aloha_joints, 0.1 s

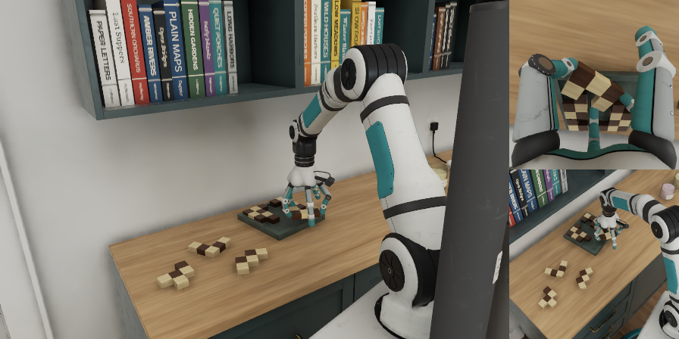R joints 28 26 97 0 57 -62, 549 -260 63, 0 -1 -100, 82 57 -1, 88, tips 0 -52 147, 90 -30 145, 32 44 147, -29 40 146, -100 -33 140. Torso joints 616. Base. Camera -170 560 564, 72 -62 -32, -66 -75 -4
[0.487, 0.460, 1.685, -0.008, 0.995, -1.091, 0.56, 0.000, -0.052, 0.147, 0.090, -0.030, 0.145, 0.032, 0.044, 0.147, -0.029, 0.040, 0.146, -0.100, -0.033, 0.140, 0.616, 0.000, 0.000, 0.000]

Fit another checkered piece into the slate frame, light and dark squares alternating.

[0.503, 0.514, 1.604, -0.003, 1.015, -1.449, 0.46, 0.000, -0.043, 0.145, 0.089, -0.030, 0.145, 0.025, 0.034, 0.145, -0.025, 0.037, 0.145, -0.100, -0.033, 0.140, 0.616, 0.000, 0.000, 0.000]
